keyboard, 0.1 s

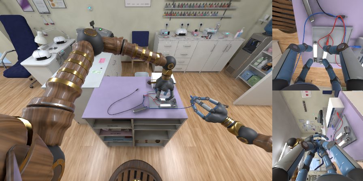R 391 507 399, -59 0 81, -57 71 -41, 4, tips 0 -9 179, 10 0 178, 0 15 180, -13 0 180. L 204 575 486, 5 100 -6, -72 8 69, 56, tips 0 38 179, 38 0 179, 0 -37 179, -38 0 179. Base. Camera 699, 0 72 69, 100 0 0

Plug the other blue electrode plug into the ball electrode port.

R> x4 L> d9 f6 s4 j1
